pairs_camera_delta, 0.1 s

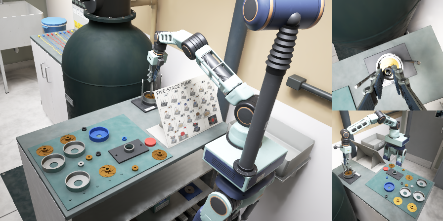R -81 -194 1739, -21 69 69, 83 -25 50, 23. Base. Camera 974, 8 -83 -55

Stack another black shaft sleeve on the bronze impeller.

position x=-1 y=+12 z=+8 rotation rx=+0.1 ry=+0.0 rz=+0.0 grip=-11
